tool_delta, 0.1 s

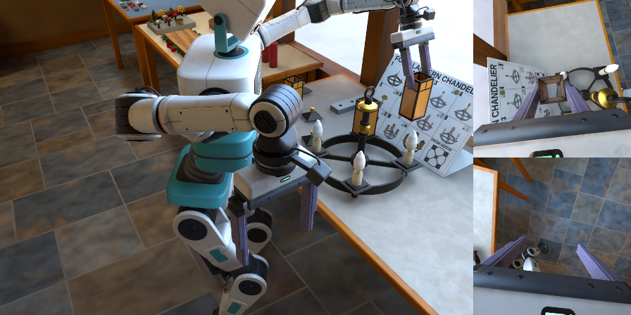R 40 557 519, 0 100 0, -85 0 -53, 128. L 536 612 1200, 20 91 -37, -89 0 -46, 57. Base. Camera 1701, -3 59 81, 100 5 0

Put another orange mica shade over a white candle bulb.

R500500500 L528525514500500500490 B500500500
